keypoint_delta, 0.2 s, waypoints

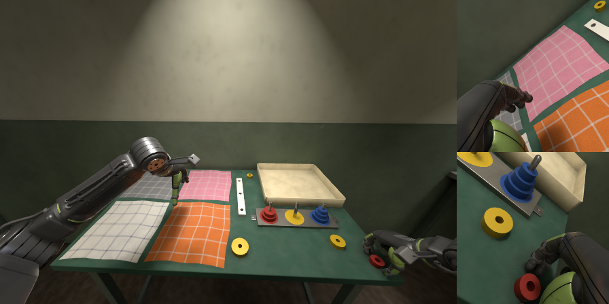R 450 495 272, 0 100 0, 3 0 100, 43, tips 15 18 124, 24 76 125, 6 75 125, -10 40 66, -21 39 60. L -170 358 428, 0 100 0, -4 0 -100, 96, tips 15 12 123, 21 -106 124, 4 -106 125, -13 -107 122, -28 -104 102. Base. Camera 1311, 0 44 90, 100 0 0

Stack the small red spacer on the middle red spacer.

R500500500499500496500500505t500500500i500500500m500501500r500500500l500500500 L500500500500500500500500500 B500500500
